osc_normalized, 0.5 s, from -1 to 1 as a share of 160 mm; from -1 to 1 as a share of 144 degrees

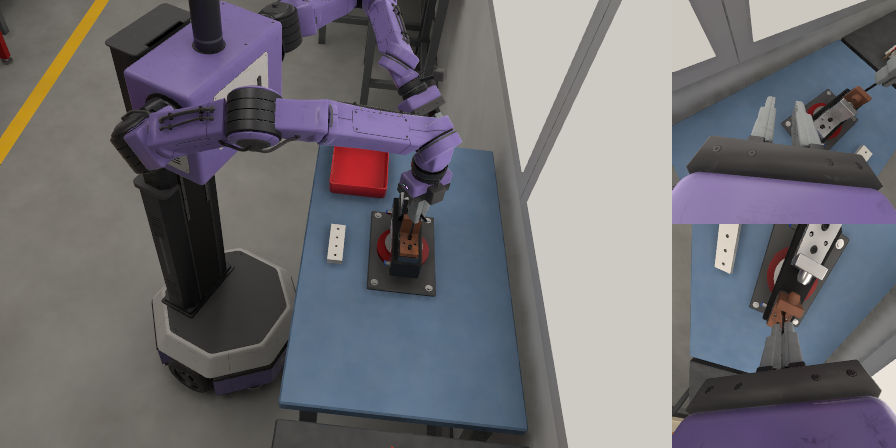R 575 -19 1064, 0 0 -100, 51 86 0, 4. L 537 206 1080, 76 -29 -58, -36 -93 0, 26. Base. Camera 761 -841 1980, -26 59 -76, 87 48 7

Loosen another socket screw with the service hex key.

[-0.005, 0.010, 0.001, 0.000, 0.000, 0.449, 0.99, 0.000, 0.000, 0.000, 0.000, 0.000, 0.000, 0.45, 0.000, 0.000, 0.000]
